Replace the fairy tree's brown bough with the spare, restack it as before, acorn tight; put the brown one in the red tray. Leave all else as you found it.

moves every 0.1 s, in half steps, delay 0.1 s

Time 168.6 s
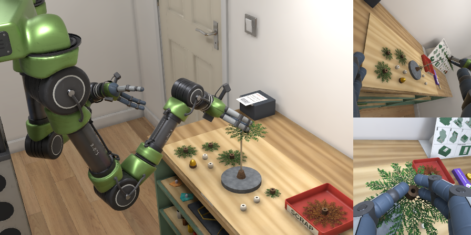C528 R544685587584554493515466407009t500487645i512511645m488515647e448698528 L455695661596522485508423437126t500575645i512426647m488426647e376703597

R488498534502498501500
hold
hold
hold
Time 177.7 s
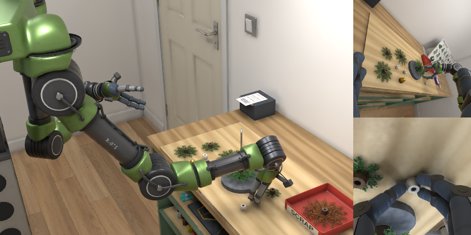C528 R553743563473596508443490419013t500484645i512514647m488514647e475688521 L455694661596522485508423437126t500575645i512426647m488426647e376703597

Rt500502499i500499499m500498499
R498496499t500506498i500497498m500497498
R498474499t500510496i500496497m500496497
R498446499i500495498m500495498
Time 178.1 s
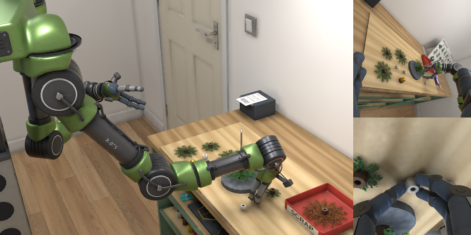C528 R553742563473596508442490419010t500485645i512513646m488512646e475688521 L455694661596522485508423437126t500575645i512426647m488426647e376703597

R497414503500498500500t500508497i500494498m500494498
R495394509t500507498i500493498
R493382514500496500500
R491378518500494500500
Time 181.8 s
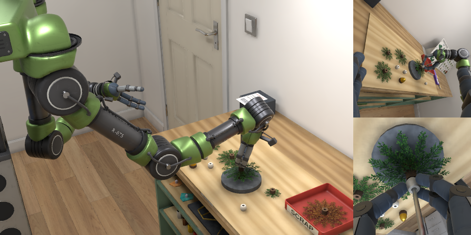C528 R544727593472596500467490406012t500485645i512514647m488513646e478682535 L455694661596522485508423437126t500575645i512426647m488426647e376703597

Rt500496500i500504500m500504500
Rt500493500i500508500m500509500
hold
hold
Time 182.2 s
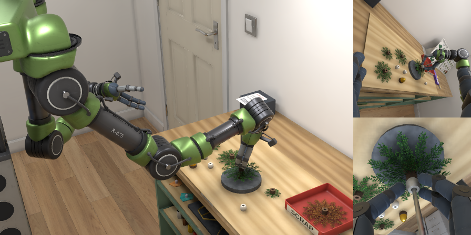C528 R544727593472596500467490406023t500479645i512519647m488519646e478682535 L455694661596522485508423437126t500575645i512426647m488426647e376703597

R498472499i500502500m500502500
R499442497
R501408498
R499388497
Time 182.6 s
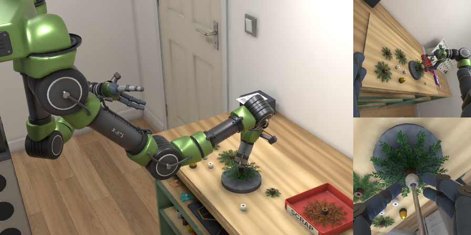C528 R544721593472596500467490406029t500477645i512523647m488523646e479681536 L455694661596522485508423437126t500575645i512426647m488426647e376703597

R498374499
R498372499
R498384499
R498402499498500499500
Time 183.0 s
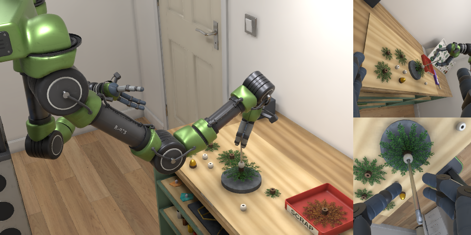C528 R544700593472596500467490406029t500477645i512523647m488523646e484676538 L455694661596522485508423437126t500575645i512426647m488426647e376703597

R495426507498496495500
R495448515496492488500
R490466526494488476500
R490482533490484469500
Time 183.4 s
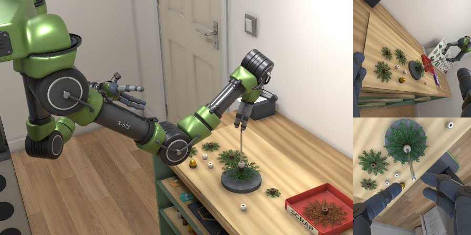C528 R544687594477597497469490405029t500477645i512523647m488523646e485673542 L455694661596522485508423437126t500575645i512426647m488426647e376703597

R486492538490482464500
R488500540488480462500
R487508542488480462500
R489516543488480462500
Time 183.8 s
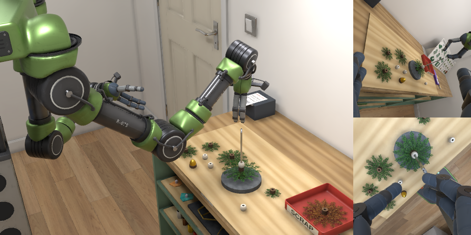C528 R543686601500599489478489403029t500477645i512523647m488523646e479675547 L455694661596522485508423437126t500575645i512426647m488426647e376703597

R488526540490480464500
R488534538490480462500
R489546536490480462500
R487560536488480462500
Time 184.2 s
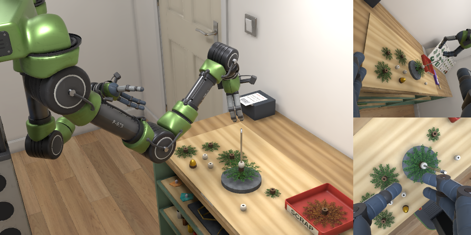C528 R541691609524596484487486402029t500477645i512523647m488523646e470680550 L455695661596522485508423437126t500575645i512426647m488426647e376703597

R487570536488480462500
R488574538490480462500
R488574538490480462500
R488574538490480462500
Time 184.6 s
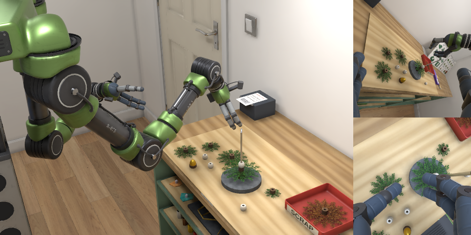C528 R540703616547586481496481402029t500477645i512523647m488523646e460686548 L455695661596522485508423437126t500575645i512426647m488426647e376703597

R488576538490480462500
R488576538490480462500
R489576536490480462500
R489574536490480462500
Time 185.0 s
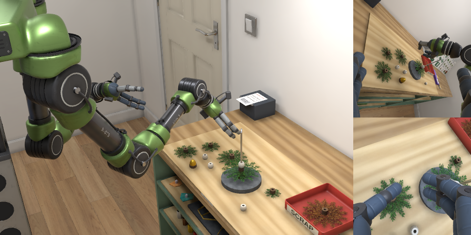C528 R539717623567572482502474403029t500477645i512523647m488523646e452690547 L455695661596522485508423437126t500575645i512426647m488426647e376703597

R489568530491480467500
R491558524491484471500
R495550515496490482500
R497544509
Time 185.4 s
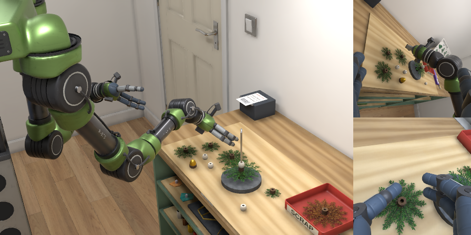C528 R538728629582556486507467406029t500477645i512523647m488523646e449691546 L455695661596522485508423437126t500575645i512426647m488426647e376703597

R499528504
R498512499500498500500
R499502497
hold
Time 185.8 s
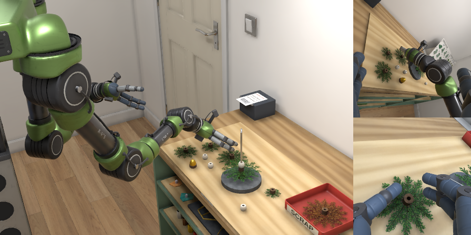C528 R538733630583554487508466406029t500477645i512523647m488523646e449691546 L455695661596522485508423437126t500575645i512426647m488426647e376703597

hold
R499518496
R499536496t500503500i500496500m500496500
R499546496t500510500i500489500m500489500
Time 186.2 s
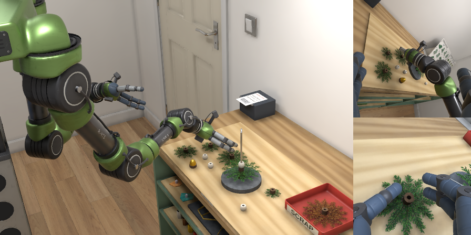C528 R538736630583554487508466406028t500477645i512522647m488522646e449691546 L455695661596522485508423437126t500575645i512426647m488426647e376703597

R501540498t500502500i500498500m500498500
R499526497t500501500i500498500m500498500
R499512497t500504500i500496500m500496500
Rt500503501m500495500
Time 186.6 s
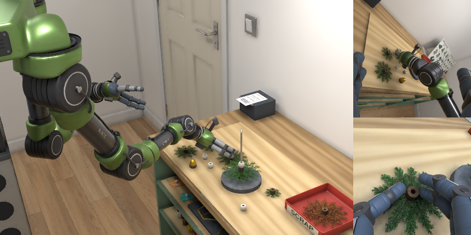C528 R538741630583554488508466406017t500483645i512517647m488517647e449691547 L455694661596522485508423437126t500575645i512426647m488426647e376703597

Rt500503501i500495500m500495500
Rt500499500i500499499m500498499
Rt500502498i500498498m500496498
Rt500503498
Rt500504499i500497499m500495498
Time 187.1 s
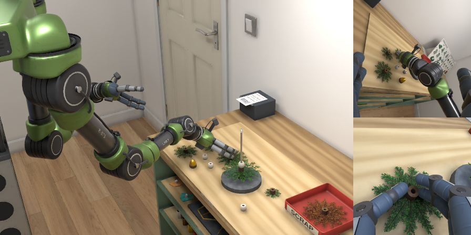C528 R538742630583554488508467406010t500486644i512512645m488515647e449691547 L455695661596522485508423437126t500575645i512426647m488426647e376703597

R499502497500502500500
Rm500495499
hold
Rm500494498
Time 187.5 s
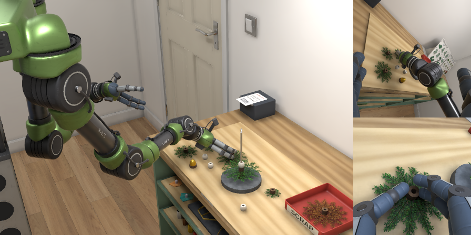C528 R538742630583554487507467406008t500487644i512510645m488516647e449691547 L455694661596522485508423437126t500575645i512426647m488426647e376703597

R499496496
R499474496
R499446497
R500412500t500501500i500501501m500496499
R499392497501500498500
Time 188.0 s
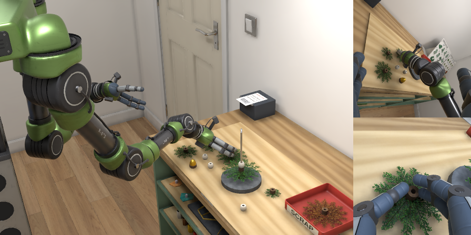C528 R538736630583554487507466406008t500487645i512510645m488515646e449691546 L455695661596522485508423437126t500575645i512426647m488426647e376703597

R499380496t500501500
R499378491
R501376485500500500500t500502499
R503378480
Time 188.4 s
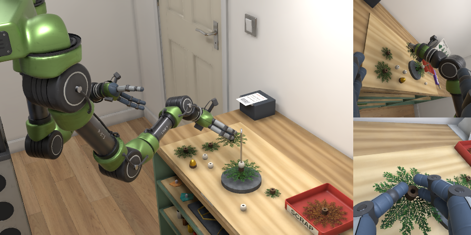C528 R538716629584553487507467406010t500486645i512511646m488515646e449691546 L455695661596522485508423437126t500575645i512426647m488426647e376703597

R504380472
R503386463500498500500
R505398444
R508416424500496500500
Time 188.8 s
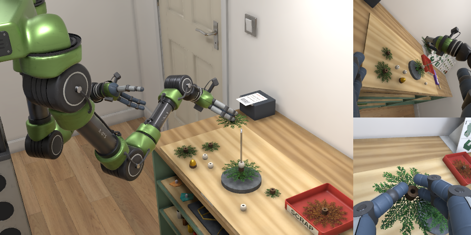C528 R539695624584554488508467406009t500486645i512511646m488515646e450691546 L455695661596522485508423437126t500575645i512426647m488426647e376703597

R511444404500494500500
R514468392498492499500t500503499i500499500m500496499
R514486390498494499500t500504499
R514494397500494500500i500498499m500495499
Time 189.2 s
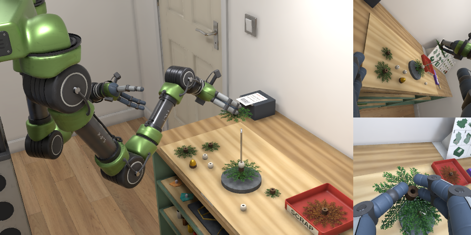C528 R541685608584554492512467407009t500486645i512510646m488515647e450695537 L455695661596522485508423437126t500575645i512426647m488426647e376703597

R509498416500496500500t500502499i500499500m500496499
R507498439i500501500
R502498465i500501500
R501498485500500500500
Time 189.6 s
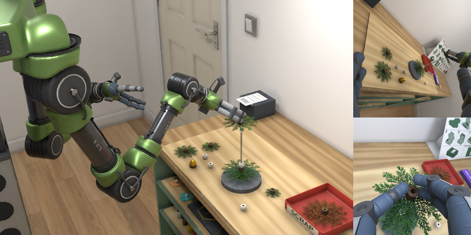C528 R542685594584554494515467407009t500486645i512510646m488515647e448698530 L455694661596522485508423437126t500575645i512426647m488426647e376703597

hold
hold
hold
R499508497
R499518497497500501500
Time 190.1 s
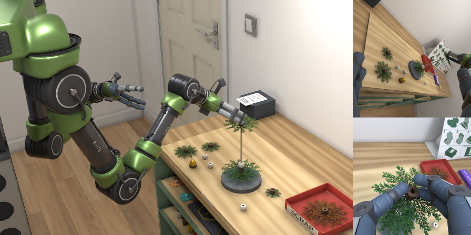C528 R542685593584554494515467407009t500486645i512510645m488515647e448698529 L455695661596522485508423437126t500575645i512426647m488426647e376703597

R499526497
R499530497
R499546497500498500500
R499566497
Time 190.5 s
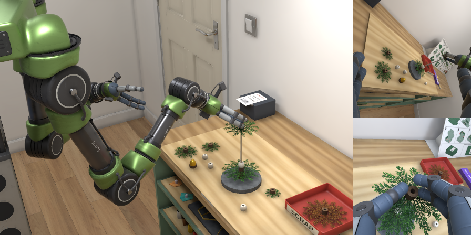C528 R542690593584554493515466407009t500486645i512510645m488515647e446699528 L455695661596522485508423437126t500575645i512426647m488426647e376703597

R499588497
R499600497
R499606497
R499602497
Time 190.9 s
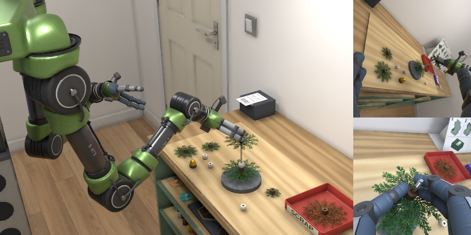C528 R543708593584554494516466407009t500486645i512510645m488515647e441701523 L455694661596522485508423437126t500575645i512426647m488426647e376703597

R499586497
R497564497m500497499
R498536499t500501500m500499500
R498516499t500499500i500501500m500501500
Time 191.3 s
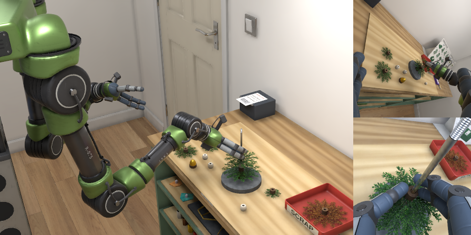C528 R543720593584554494516466407009t500486645i512510645m488515647e438701520 L455695661596522485508423437126t500575645i512426647m488426647e376703597

R498500499t500498500i500503500m500502500
Rt500496500i500504500m500504500
R499494497t500495500i500505500m500505500
Rt500493501i500508501m500506500
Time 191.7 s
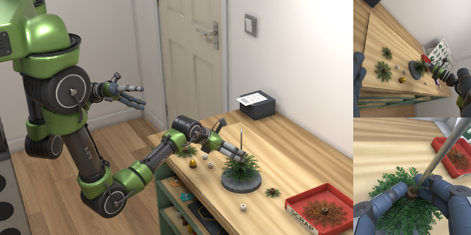C528 R542721593584554494516466407015t500483645i512513645m488517647e438701520 L455694661596522485508423437126t500575645i512426647m488426647e376703597

Ri500508501
hold
Rt500498500
hold
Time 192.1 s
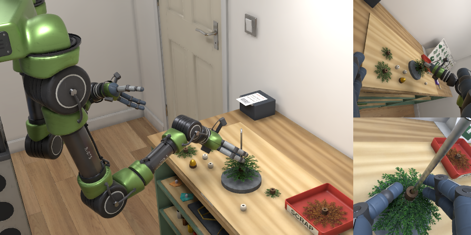C528 R543721593584554494516466407027t500478646i512521646m488522647e438701520 L455694661596522485508423437126t500575645i512426647m488426647e376703597

R498494499i500502500
R499470497t500499500
R499438497i500501500
R501402498
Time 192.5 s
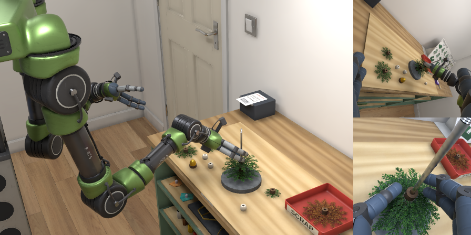C528 R542716593584554494516466407029t500476646i512523646m488523647e439701521 L455695661596522485508423437126t500575645i512426647m488426647e376703597

R500382500
R499376497
R499386497
R499408491501502504500
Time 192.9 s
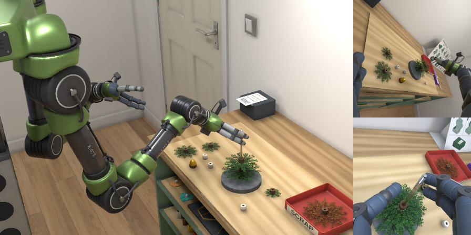C528 R543698593584554494516466407029t500476646i512523646m488523647e444699526 L455695661596522485508423437126t500575645i512426647m488426647e376703597

R498430487501506509500
R500454477504512518500
R499474468509518529500
R501488462510522536500
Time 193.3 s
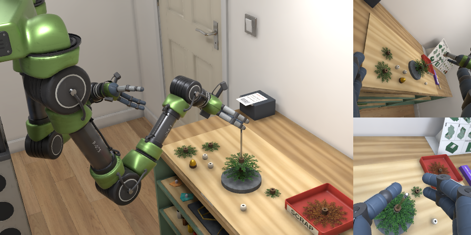C528 R542687590579560492514468406029t500476646i512523646m488523647e450697530 L455695661596522485508423437126t500575645i512426647m488426647e376703597

R500496458510524538500
R502504454509524539500
R501510451509524539500
R500518453511524540500
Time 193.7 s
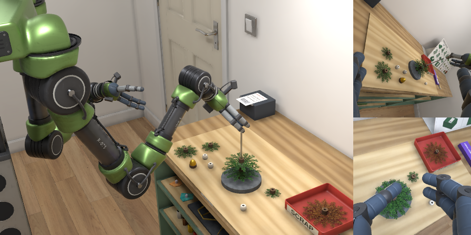C528 R542687582559580486506478403029t500476646i512523646m488523647e458694532 L455695661596522485508423437126t500575645i512426647m488426647e376703597

R500530458512524538500
R500544458510524538500
R500558458510524538500
R501566456510524538500
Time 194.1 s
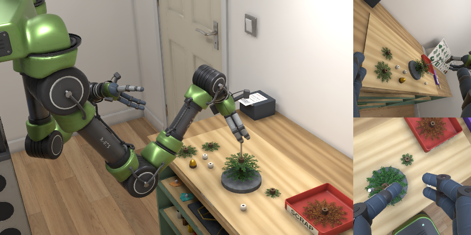C528 R542695574536592484495485401029t500476646i512523646m488523647e462693529 L455694661596522485508423437126t500575645i512426647m488426647e376703597

R501572456512524538500
R501574456512524538500
R501576456512524538500
R501574456510522538500
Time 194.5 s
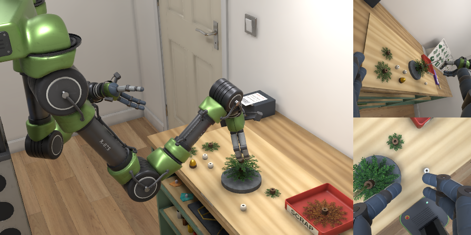C528 R542707568514598487485489402029t500476646i512523646m488523647e464693525 L455694661596522485508423437126t500575645i512426647m488426647e376703597

R502574454510522538500
R502574454510524538500
R502574454510524538500
R502568460509522535500
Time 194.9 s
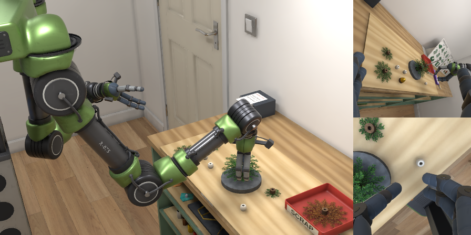C528 R542720560489599493473491404029t500476646i512523646m488523647e466693520 L455694661596522485508423437126t500575645i512426647m488426647e376703597

R501560468508518531500
R499552478506512519500
R498546487
R498530493
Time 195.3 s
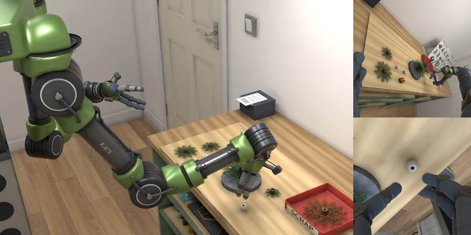C528 R541731555472596500465490407029t500476646i512523646m488523647e468692518 L455694661596522485508423437126t500575645i512426647m488426647e376703597

R497514497500500500500
hold
hold
hold
